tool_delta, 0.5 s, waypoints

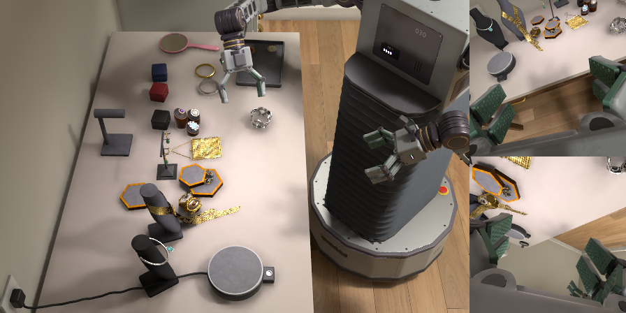R -5 1245 1281, 16 71 -68, 96 5 27, 102. L 323 1214 1010, -83 55 7, 11 4 99, 112. Camera 1432, -2 76 65, 100 2 0

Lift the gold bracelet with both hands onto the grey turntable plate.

R474446556504517481492 L500500500500500500500
